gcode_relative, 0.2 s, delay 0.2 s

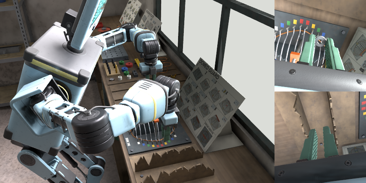R 485 -245 196, 0 0 -100, -30 95 0, 13. L 414 227 147, -1 1 -100, 95 32 -1, 20. Base. Camera 464 -1029 868, -8 85 -52, 100 8 -4

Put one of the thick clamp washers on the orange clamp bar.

T2 G91 G1 X-4.9 Y-36.9 Z-0.9 A0.2 B0.0 C-0.2 S0.0
